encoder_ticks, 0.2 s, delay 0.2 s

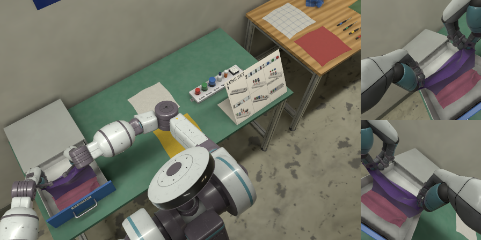R joints 103 3 -81 99 43 -96 81, 649 275 240, 0 0 -100, 99 14 0, 0, tips 21 51 152, 29 68 154, 6 66 154. L joints 75 84 -51 114 73 -57 23, 652 458 238, 1 0 -100, -98 18 -1, 0, tips 22 -52 151, 30 -70 155, 6 -66 152. Torso joints 473. Base. Camera -260 201 1742, 46 -27 -85, -57 -82 -5
3215,2079,1128,3170,2537,957,2969,0,21,51,152,29,68,154,6,66,154,2900,3001,1470,3351,2880,1399,2305,0,22,-52,151,30,-70,155,6,-66,152,473,0,0,2048

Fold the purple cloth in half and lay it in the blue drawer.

3208,2081,1119,3130,2528,994,2946,0,23,69,145,29,55,149,6,61,151,2898,2960,1469,3309,2861,1396,2292,1,24,-67,145,30,-57,149,6,-66,152,473,0,0,2048
